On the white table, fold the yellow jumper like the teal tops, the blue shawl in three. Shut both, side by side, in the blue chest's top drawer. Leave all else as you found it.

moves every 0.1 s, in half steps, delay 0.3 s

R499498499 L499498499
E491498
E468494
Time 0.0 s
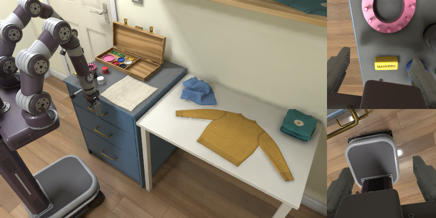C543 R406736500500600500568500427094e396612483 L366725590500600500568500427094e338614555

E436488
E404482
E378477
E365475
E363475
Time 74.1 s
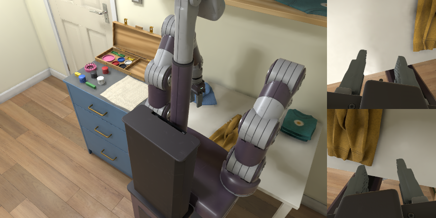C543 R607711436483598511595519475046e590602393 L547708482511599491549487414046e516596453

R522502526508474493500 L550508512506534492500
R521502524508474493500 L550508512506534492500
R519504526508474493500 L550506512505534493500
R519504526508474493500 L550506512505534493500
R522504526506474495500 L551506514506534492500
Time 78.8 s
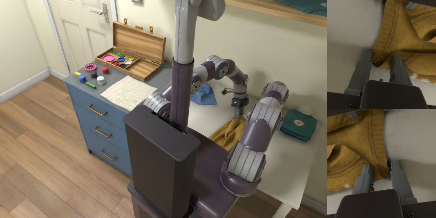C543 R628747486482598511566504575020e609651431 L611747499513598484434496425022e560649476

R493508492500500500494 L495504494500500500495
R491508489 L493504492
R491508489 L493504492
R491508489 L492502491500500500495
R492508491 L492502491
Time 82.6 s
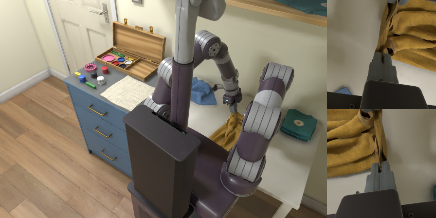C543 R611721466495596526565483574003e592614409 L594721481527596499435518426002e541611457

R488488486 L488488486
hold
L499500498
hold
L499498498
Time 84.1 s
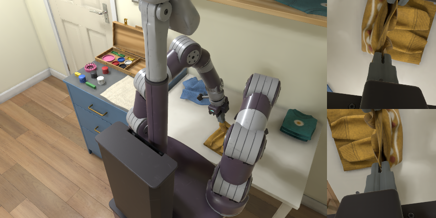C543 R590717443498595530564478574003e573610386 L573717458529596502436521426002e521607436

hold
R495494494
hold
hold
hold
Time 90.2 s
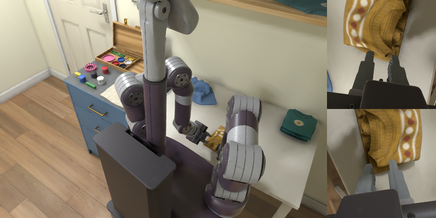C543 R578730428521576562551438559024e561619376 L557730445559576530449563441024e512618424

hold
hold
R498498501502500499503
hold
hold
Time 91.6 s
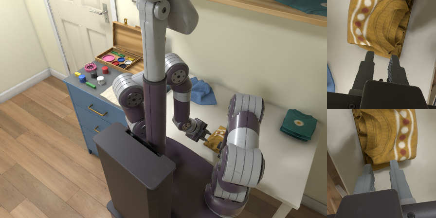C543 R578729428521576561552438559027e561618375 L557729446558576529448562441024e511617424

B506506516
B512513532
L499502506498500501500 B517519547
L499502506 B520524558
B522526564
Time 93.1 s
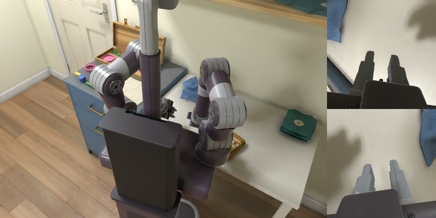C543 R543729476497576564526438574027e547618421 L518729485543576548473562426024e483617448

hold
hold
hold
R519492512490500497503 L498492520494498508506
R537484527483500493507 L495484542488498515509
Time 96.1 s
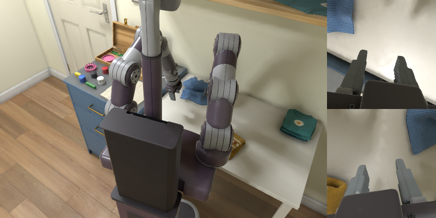C543 R569723500504596526513474596044e560609448 L521723516513596523459526413044e489612468

R529530566485484505500 L532530561487504505500
R529528564487482505500 L530528557487504505500
R527526560489482504500 L528526556487504505500
R518518540492490501500 L518516538492504503500
R507506514
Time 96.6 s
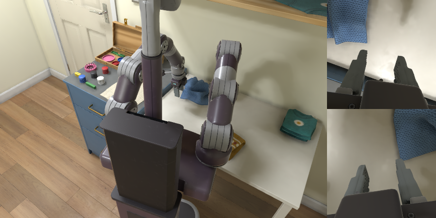C543 R576730517497599512498488599044e566625460 L529730531508599510454512412044e496627482

R499496498502500499500
hold
hold
R499518509499502498500 L504520505501488502500
R500536517499506496500 L506538511499478504500
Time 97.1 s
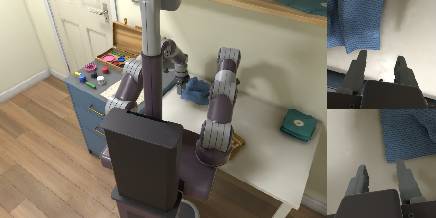C543 R579732522496600508494491599044e568631464 L531732536507600506452509412044e497633486

R498544518498506494500 L506542511499476504500
R497540516499506496500 L507538508501478504500
R497532510501504497500 L504532505501486502500
R499526503 L502526499
R499524498 L499526498
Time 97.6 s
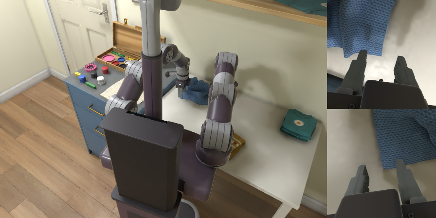C543 R579742526499600506498494600044e567641468 L533742539502600507469507405044e501642488

R499522498 L499524498
R499512498 L499514498
R499502498
hold
hold
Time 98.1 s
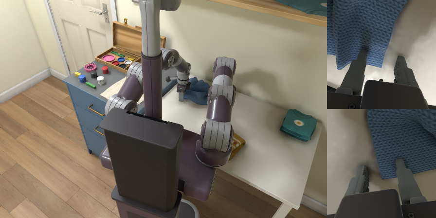C543 R579748526500600507498493600044e567646469 L533748539502600506470507405044e502647490

R499502498 L499502498
R499504498500500500493 L499504498500500500492
R498504501 L500504500
R499504503498500501492 L499502504500500500492
R499504504 L500502506
R499504504500500500493 L501502504500500500490
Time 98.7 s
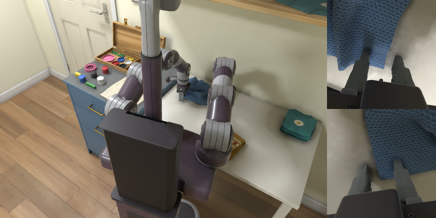C543 R579748527500600508498492600037e567646470 L533748539502600507470507405037e502647490

R498504505 L501502504500500500490
R499504503499500498490 L501502504498500501493
R499504504499500498490 L500504506
R499504504498500501493 L500504506500500500493
R499504504498500501495 L502504506500500500493
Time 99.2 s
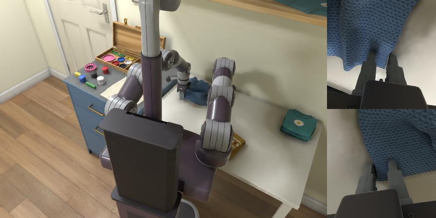C543 R579748528500600508498492600013e567648470 L533748540502600507470507405013e502649490

R499504504500500500495 L501504504
R499504504 L499504504
R499506504 L500504506
hold
hold
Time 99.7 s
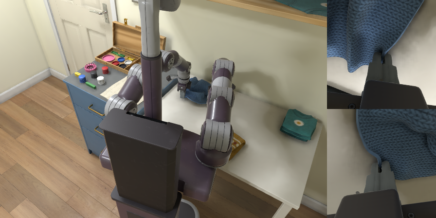C543 R579747530500600507498493600003e567649471 L534748542502600506470507405004e502650491

hold
R495488487500504500500 L496486495
R493470475500510500500 L493470492
R491458469498512501500 L492458490
R491456469498512501500 L491454486
R491458469500512500500 L493456486
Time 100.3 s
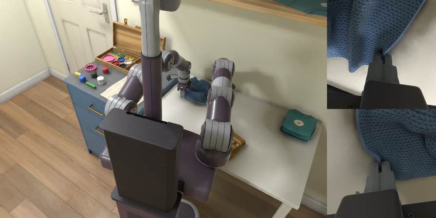C543 R578746529500600508501492600003e566644469 L534746542502600506470507405004e501647490

R491460474498512501500 L494462489
R494474483 L496476495
hold
hold
hold
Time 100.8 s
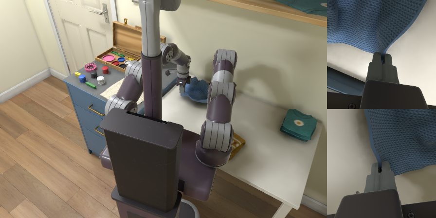C543 R576735522501600507512493599003e565633465 L532735540502600507470507405004e500638488

hold
hold
L499498496
R499496496 L497498497
hold
L499498496
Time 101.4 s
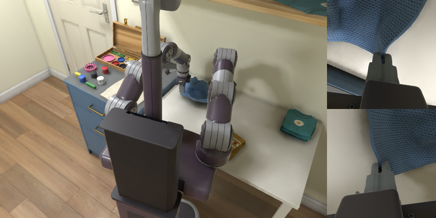C543 R576735521500600507512493599003e565633465 L532735540502600506470507405004e500638488

hold
hold
R494484487504508499500 L493482492504504499500
R488468477508516497500 L488468485506508498500
R486460471508520497500 L487460481508508497500
R488460472506520498500 L487460481508508497500
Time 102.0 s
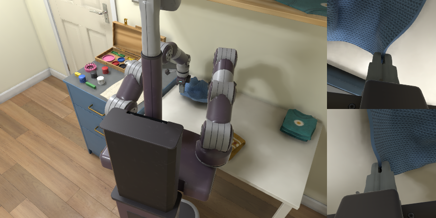C543 R576735521501600507513493599003e565630464 L532735539502600507469507405004e499636487

R489462474506518498500 L486462484508508497500
R489464474506518498500 L486464484506508498500
R489464474506518498500 L487462481506510498500
R488462472506520498500 L487462481506510498500
R488462472506520498500 L487462481506508498500
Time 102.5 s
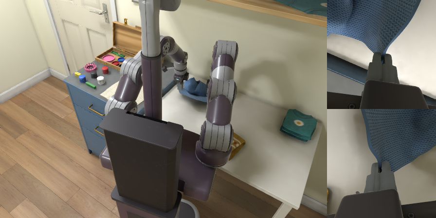C543 R572725514505599514529485594003e561617456 L528725535506599513462515409004e495624480

R488462472508518497500 L488462483506508498500
R486460471508512497500 L485460480508506497500
R483460470508508497500 L483458476507506495500
R482458466507506495500 L484458474507506495500
R482458466507504495500 L485458476508504497500
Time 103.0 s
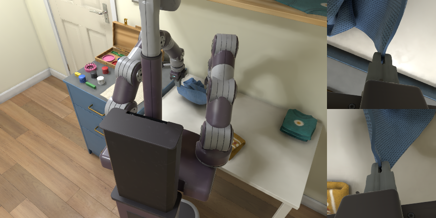C543 R569715507510598519544478587003e557607447 L525715531510598519455521413004e490613472

R483458468507504495500 L485458476508504497500
R483460468507504495500 L487458475507504495500
R483460468507504495500 L485458476507504495500
R484458467508506497500 L484458474507506495500
R484458465507506495500 L484458474507506495500
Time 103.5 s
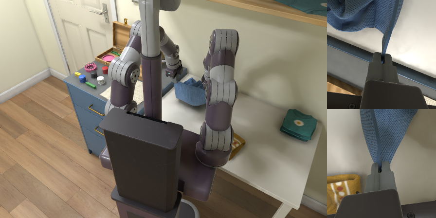C543 R564703499515595526547470583003e552598434 L520703524515595526452530417004e483603462

R484462467507504495500 L486462477508504497500
R490478482 L491476486
R496492495
L500500500500500500500
hold
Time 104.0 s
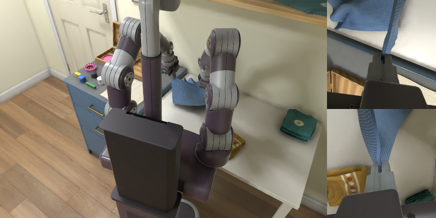C543 R560693490520593532549463579003e550592421 L516693518520593532450538422004e477597452

hold
hold
hold
hold
hold
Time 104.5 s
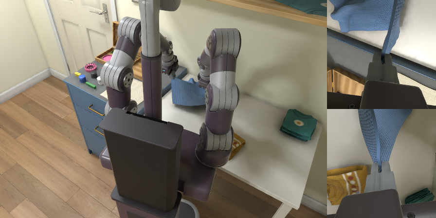C543 R560693491519593531549463579003e550592421 L516693518520593532450537422004e477597452

B496501500
B484504500
B469508500
L494492489 B457511500
B452513499
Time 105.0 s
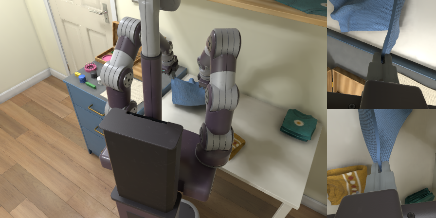C543 R559693490519593531549463579003e548592419 L516693518520593531450537422004e475597449

B455512499
B465509500
R507504508500502500500 B480505500
hold
hold
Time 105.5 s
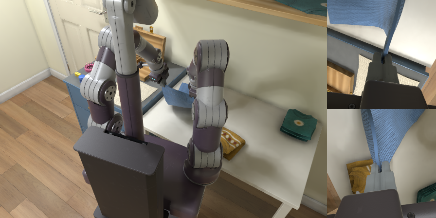C543 R545692469520593532549463579003e535592399 L501692496520593532450538422004e462597430

hold
hold
hold
hold
hold
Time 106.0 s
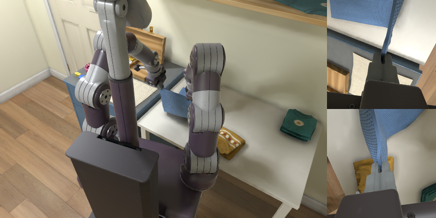C543 R544693468520593531550463578003e534592398 L501693495520593531450537422004e461597429

hold
R499498498 L499496498
R499490496e500492500 L499490496e500492500
R499478496e500480500 L499480496e500482500
R499468498e501470502 L499468498e501470502
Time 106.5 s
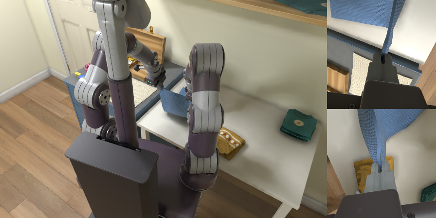C543 R544693467520593531550463578003e534592398 L500693495520593532450537422004e461597428

R501460497e500462500 L499458498e500462500
R502448499e501456496 L499450498e499456498
R499446498e500454494 L499446498e499454496
R499450498e501456496 L499450496e499456498
R499454498e500458500 L499454498e500458500
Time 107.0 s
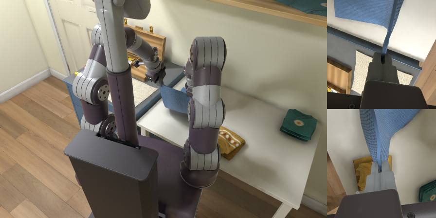C543 R544685467520593531550463578003e534583397 L500685495520593532450537422004e460588428

R499458498e500458500 L500458500e501460502
R499458498e500458500 L500458500e500458500
R499456498e500458500 L501458497e500458500
R501456497e500458500 L501456496e500458500
R501458497e501460502 L499456496e500458500
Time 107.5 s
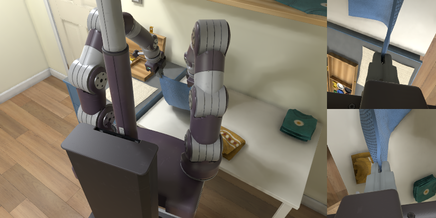C543 R544672467520593531550463578003e534571397 L500672495520593532450537422004e460577428

R499458498e500460500 L499458498e500458500
R499460498e500460500 L499460498e501460502
R499458498e500460500 L499458498e500460500
R499460496e500460500 L499458498e500460500
R499460496e501460502 L499458498e500460500
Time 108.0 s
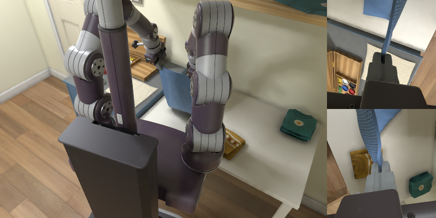C543 R544660467520593532550463578003e534560397 L500660495520593532450537422004e460565428

R501466497e500462506 L499466496e501462504
R501476497e501470508 L499478498e504470505
R499488498 L499490498
hold
hold
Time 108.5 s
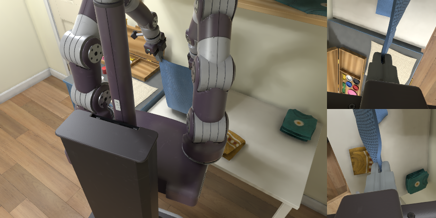C543 R544651467520593531550463578003e534550398 L500651495520593532450537422004e461555429

hold
hold
hold
hold
hold
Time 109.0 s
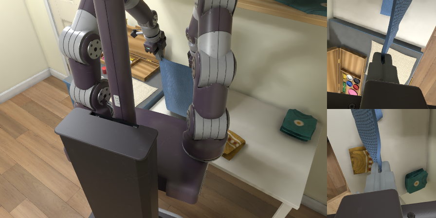C543 R544650467520593531550463578003e534549398 L500650495520593532450537422004e461555428

hold
hold
hold
hold
hold
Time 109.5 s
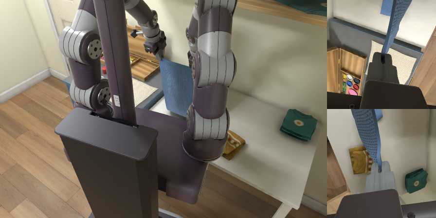C543 R544650467520593531550463578003e534549398 L500650495520593532450537422004e461555428

R499498496 L499498496
R493498487500496500500 L491498480500496500500
R488498477500492500500 L481496464500494500500
R483498470502492499500 L477496457500492500500
R483496470502492499500 L477498457500492500500
R484498472500492500500 L477498459500492500500
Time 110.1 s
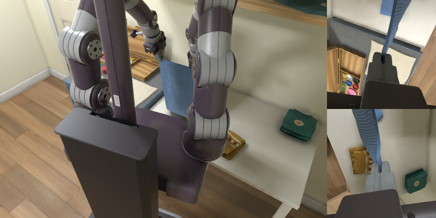C543 R543650466519593532548463579003e534549396 L499650493519593532452537421004e459554425

R484500474498492501500 L477500459500492500500e486486471
R484500474500492500500 L477500459498492501500
R484500474500492500500 L479500463498492501500
R490498482e500500489 L487500475e493488487
Re501504491
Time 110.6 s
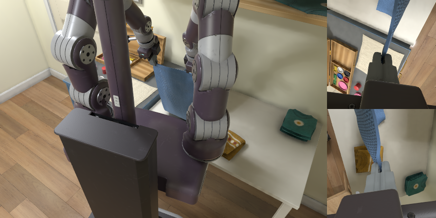C543 R538650458517593533542463583003e533546390 L492650482517592534458538418004e455550417

hold
hold
hold
hold
L499496498e501494502
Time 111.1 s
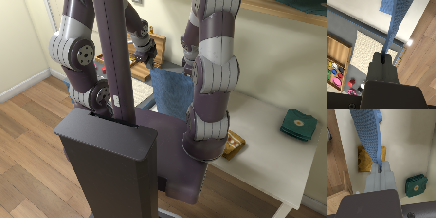C543 R537650456516593534540463584003e533547388 L490650478516593534460537416004e453549415

R501488497 L499486498e500486500
R501472497e501474497 L499474498e501472502
R499458498e501460497 L499460498e501458502
R499448498e501452497 L499448498e499450498
R499442498e502450493 L499440498e496450495
